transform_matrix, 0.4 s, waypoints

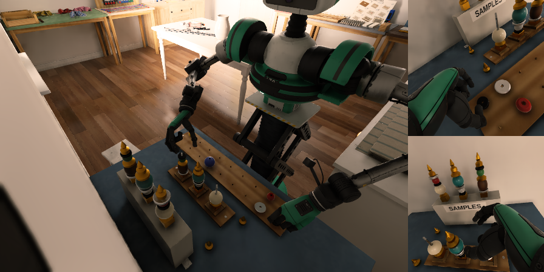R 485 -68 179, 20 73 -65, 98 -21 6, 57, tips 15 11 125, 24 83 125, 6 82 125, -10 40 66, -21 39 60. L 380 289 51, -4 -27 -96, -96 26 -4, 26, tips 16 -19 106, 16 -76 107, 6 -43 74, -10 -40 66, -22 -39 60. Base. Camera 797 381 702, -50 -56 -66, -75 66 1
right matrix: 0.094 0.976 0.195 0.485 0.646 -0.209 0.734 -0.068 0.758 0.057 -0.650 0.179; gripper: 0.057; thumb: 0.015 0.011 0.125; index: 0.024 0.083 0.125; middle: 0.006 0.082 0.125; ring: -0.010 0.040 0.066; little: -0.021 0.039 0.060
left matrix: -0.264 -0.964 -0.037 0.380 -0.926 0.264 -0.270 0.289 0.270 -0.036 -0.962 0.051; gripper: 0.026; thumb: 0.016 -0.019 0.106; index: 0.016 -0.076 0.107; middle: 0.006 -0.043 0.074; ring: -0.010 -0.040 0.066; little: -0.022 -0.039 0.060
base: 0.000 0.000 0.000

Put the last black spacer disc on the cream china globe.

right matrix: 0.125 0.942 0.311 0.480 0.353 -0.335 0.874 -0.130 0.927 0.000 -0.374 0.099; thumb: 0.015 0.010 0.125; middle: 0.006 0.083 0.125
left matrix: -0.263 -0.964 -0.038 0.380 -0.926 0.264 -0.269 0.289 0.270 -0.036 -0.962 0.051; thumb: 0.016 -0.018 0.106; little: -0.021 -0.039 0.060
